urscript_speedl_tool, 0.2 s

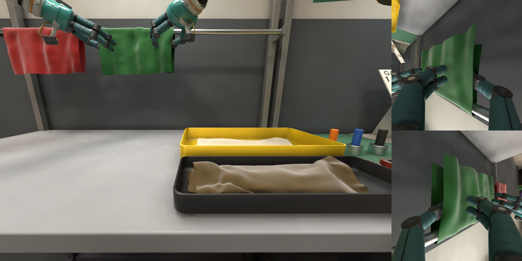R -108 -183 517, -65 39 65, -71 0 -71, 36, tips 0 -27 146, 12 26 147, -12 26 147. L -297 -174 513, 65 40 65, -70 0 71, 36, tips 0 27 145, 12 -26 147, -12 -26 147. Base. Head 0 13. Camera 134, 0 22 98, 100 0 0

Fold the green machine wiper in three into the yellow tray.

speedl(in_tool([-0.001, -0.013, 0.000, 0.00, 0.00, 0.00]), a=5) # right
rq_move(198) # right
set_thumb([0.000, 0.031, 0.000]) # right
set_index([0.000, -0.025, 0.000]) # right
set_middle([0.000, -0.030, 0.000]) # right
speedl(in_tool([0.000, 0.014, 0.000, 0.00, 0.00, 0.00]), a=5) # left
rq_move(195) # left
set_thumb([0.000, -0.020, 0.001]) # left
set_index([0.000, 0.026, 0.000]) # left
set_middle([0.000, 0.026, 0.000]) # left
set_base([0.000, 0.000, 0.00])
set_head([0.00, 0.00])
